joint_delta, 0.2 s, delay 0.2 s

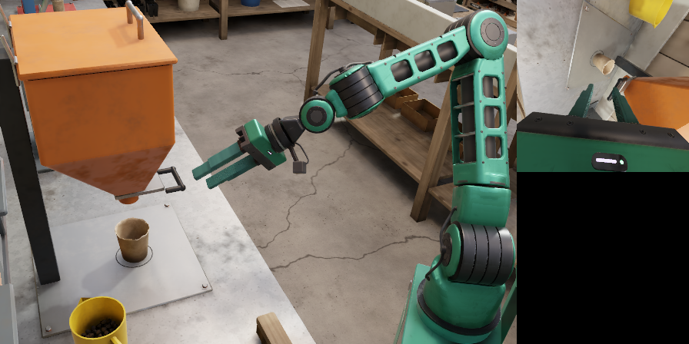R joints -105 -40 -69 129 31 0 38, 835 49 190, 74 36 -57, 27 62 74, 45. Camera 436 874 838, 27 -78 -57, -93 -36 6

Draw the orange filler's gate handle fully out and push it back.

R479486512451514545617500
